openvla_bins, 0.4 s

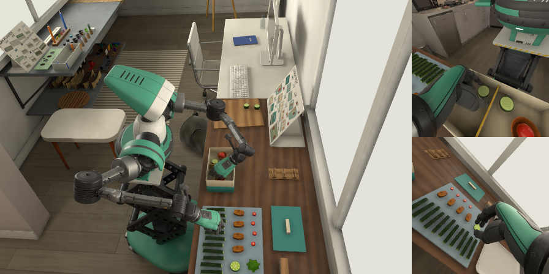R 23 357 1305, 7 72 69, 99 -11 2, 11, tips 15 33 125, 24 60 125, 6 60 125, -10 40 66, -21 39 60. L 44 169 1676, -30 36 89, 73 -51 45, 22, tips 15 -21 124, 15 -72 126, 6 -44 74, -10 -40 66, -21 -39 60. Base. Camera 2214, -7 -72 -69

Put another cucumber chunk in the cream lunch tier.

128 128 128 128 128 128 32 128 128 128 128 128 128 128 128 128 128 128 128 128 128 128 131 102 107 125 128 126 59 128 128 128 128 128 128 128 128 128 128 128 128 128 128 128 128 128 128
